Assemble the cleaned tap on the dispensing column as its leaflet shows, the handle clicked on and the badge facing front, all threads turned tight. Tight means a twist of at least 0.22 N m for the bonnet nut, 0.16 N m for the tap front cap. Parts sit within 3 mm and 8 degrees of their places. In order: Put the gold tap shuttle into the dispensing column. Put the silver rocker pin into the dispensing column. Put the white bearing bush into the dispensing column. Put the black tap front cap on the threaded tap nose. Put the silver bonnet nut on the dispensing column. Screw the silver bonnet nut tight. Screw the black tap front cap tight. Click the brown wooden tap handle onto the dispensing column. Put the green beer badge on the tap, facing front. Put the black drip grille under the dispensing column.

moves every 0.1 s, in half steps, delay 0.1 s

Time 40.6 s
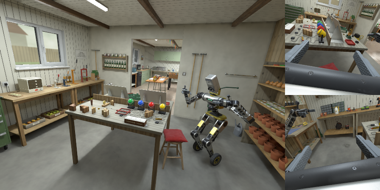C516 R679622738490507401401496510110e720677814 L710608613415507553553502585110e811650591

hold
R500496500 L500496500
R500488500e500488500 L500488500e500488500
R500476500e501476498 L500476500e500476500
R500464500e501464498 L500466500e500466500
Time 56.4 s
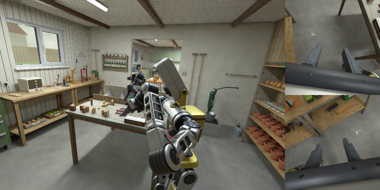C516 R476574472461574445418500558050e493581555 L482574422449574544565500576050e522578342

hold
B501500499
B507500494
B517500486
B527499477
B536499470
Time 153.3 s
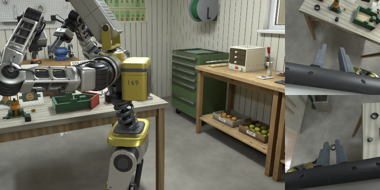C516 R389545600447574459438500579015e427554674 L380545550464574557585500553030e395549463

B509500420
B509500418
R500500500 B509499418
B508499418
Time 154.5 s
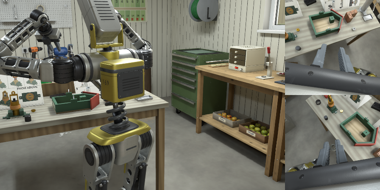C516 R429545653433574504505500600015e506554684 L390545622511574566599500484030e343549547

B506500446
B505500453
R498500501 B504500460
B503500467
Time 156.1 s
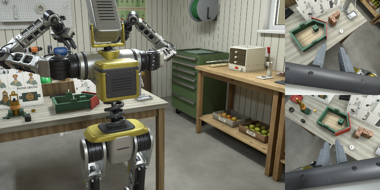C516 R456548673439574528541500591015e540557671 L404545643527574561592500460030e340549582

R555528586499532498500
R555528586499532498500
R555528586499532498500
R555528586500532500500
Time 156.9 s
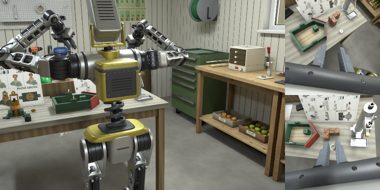C516 R480560711460576551580501561015e555563662 L404545643527574561592500460030e340549582

R556528583500532500500
R556528583500532500500
R553526580501532497500
R542520565501526497500
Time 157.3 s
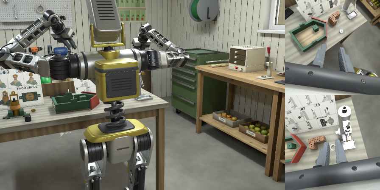C516 R493566729474577559592501540015e555564661 L404545643527574561592500460030e340549582

R529514547500518500500
R516506526500510500500
hold
hold
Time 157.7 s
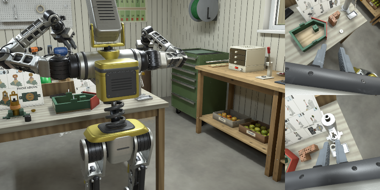C516 R500570740483577561597500526015e553565663 L404545643527574561592500460030e340549582

hold
hold
hold
R492506524
R487512550
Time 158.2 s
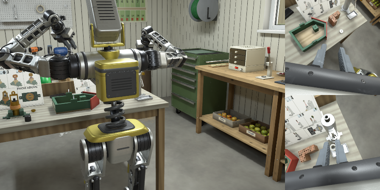C516 R500570740484577562597500526015e553565663 L404545643527574561592500460030e340549582

R485516560501502502500
R488516552
R493518533
R497522514
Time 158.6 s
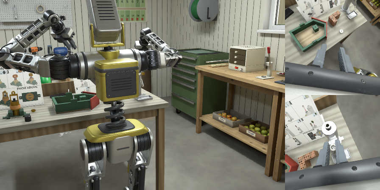C516 R497573751483577562597501525015e545565668 L404545643527574561592500460030e340549582

R499528503
R500530500
R500538500
R500546500
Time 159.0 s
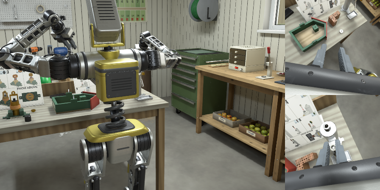C516 R497579753484577562597500525015e545568667 L404545643527574561592500460030e340549582

R500546500
R501540502
R500530500
R500522500
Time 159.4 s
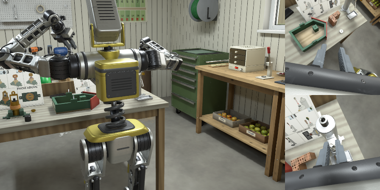C516 R497588753483577562597500525015e547571666 L404545643527574561592500460030e340549582

R500514500
hold
hold
R500504500499500498517
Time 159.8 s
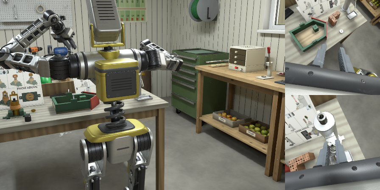C516 R497591753483576563597500525015e548572665 L404545643527574561592500460030e340549582

hold
hold
hold
R503490486
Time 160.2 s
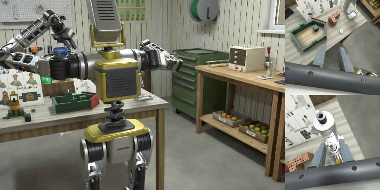C516 R497591753484577562597500525032e548572665 L404545643527574561592500460030e340549582

R509472462
R510458443500498500500
R505452431500496500500
R489452423498488501500
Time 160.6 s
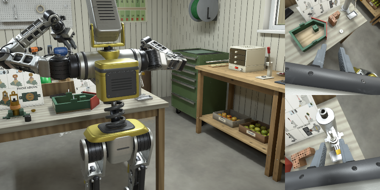C516 R498585744483576562597500526032e553571662 L404545643527574561592500460030e340549582

R465452415498476501500
R447454409501468502500
R441456409501466502500
R441456409500466500500
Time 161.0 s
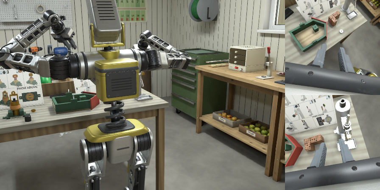C516 R490575725472576559590500543032e559567659 L404545643527574561592500460030e340549582

R438456408500464500500
R437458409500464500500
R438456408499464503500
R438456408499464503500e476484520
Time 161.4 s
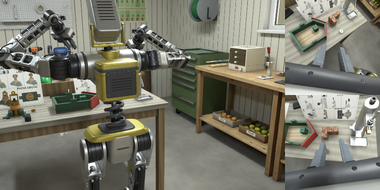C516 R477565706458575550576500565032e557565660 L404545643527574561592500460030e340549582

R440456407500464500500
R440456407500464500500
R440456407501466502500
R440456407501466502500
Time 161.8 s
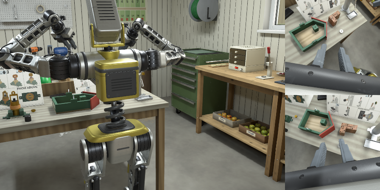C516 R464556686446575537557500582032e550562665 L404545643527574561592500460030e340549582

R440456407500464500500
R447462418500468500500
R459470434501476502500
R475480458499484503500
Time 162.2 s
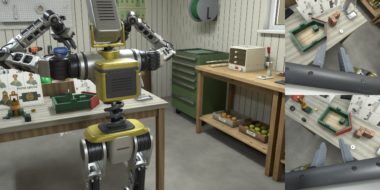C516 R452547667438575524535499594032e537556672 L404545643527574561592500460030e340549582

R489492483498492501500
hold
R500500500
hold
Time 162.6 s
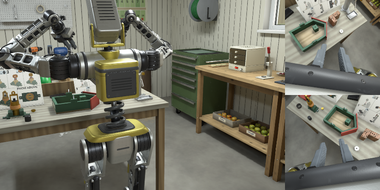C516 R450545663436574520530500595032e533554673 L404545643527574561592500460030e340549582

L487512499496502501528
L463532497491506505500
L439552498487508510500
L422564498482510514500
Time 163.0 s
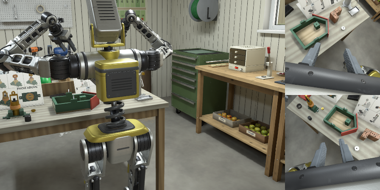C516 R450545663436574520530500595032e533554673 L399549642527578557590501457058e339551579

L415570497480512514500
L414572495480514514500
L412574495478512515500
L412572495479512517500
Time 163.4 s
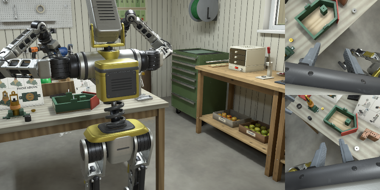C516 R450545663436574520530500595032e533554673 L380565642523588542586503449058e337558570

L412570495481512516500
L412570495480512514500
L412572495480512514500
L413570497481512516500
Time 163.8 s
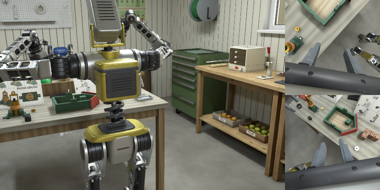C516 R450545663436574520530500595032e533554673 L361581641516595526580503440058e336562565

L413570497481512516500
L414570495480512514500
L419574495480512514500
L426582499484510513500
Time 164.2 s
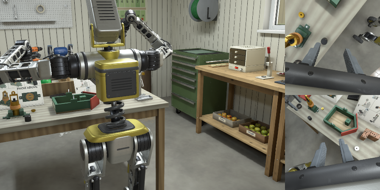C516 R450545663436574520530500595032e533554673 L342596640507599510574501433058e336565566

L442590499487508511500
L457598500491506510500
L475592501496504506500
L490576502499502503500
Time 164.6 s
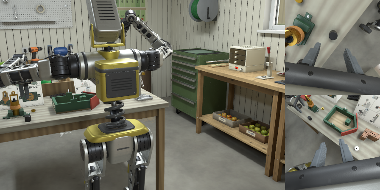C516 R450545663436574520530500595032e533554673 L330617639501600500570500428058e337570568

L498548501
L500520500
hold
L500500500
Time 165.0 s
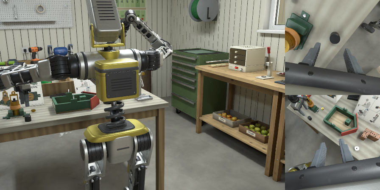C516 R450545663436574520530500595032e533554673 L330625639500600500569500428058e338573568

hold
L504516499
L507544497
L509562496
L507560497
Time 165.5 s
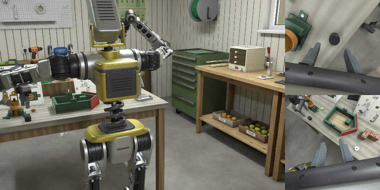C516 R450545663436574520530500595032e533554673 L330630639500600500570500428058e338575567

L506550498
L504540499
L500536500
L498534501
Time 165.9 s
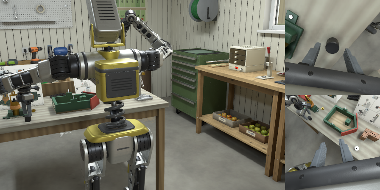C516 R450545663436574520530500595032e533554673 L332641638500600500569500428058e339579567

L500528500
hold
hold
hold
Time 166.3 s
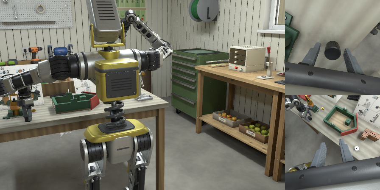C516 R450545663436574520530500595032e533554673 L332647638500600500569500428058e340581568

L500500500500500500460
L500500500500500500460
L500500500500500500460
L500500500500500500490
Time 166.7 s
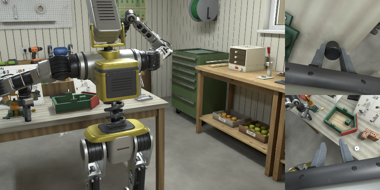C516 R450545663436574520530500595032e533554673 L332647638500600500569500428034e340581568

L500486500500500500490
L500460500500500500490
L500438500
L500426500
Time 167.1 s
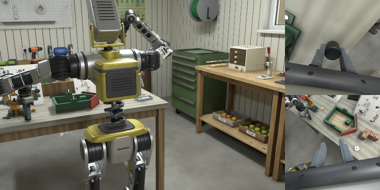C516 R450545663436574520530500595032e533554673 L332643638500600500569500428033e339579567

L500414500
L500400500
L506392500
L515392501501498497500e493460505
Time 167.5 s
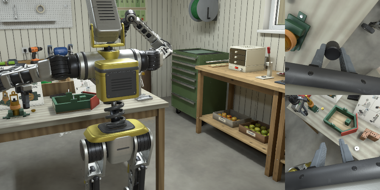C516 R450545663436574520530500595032e533554673 L332624639500600501569500428033e338573566

L531396503506496493500
L548402503512492491500
L563412503515490490500
L577422504518488486500
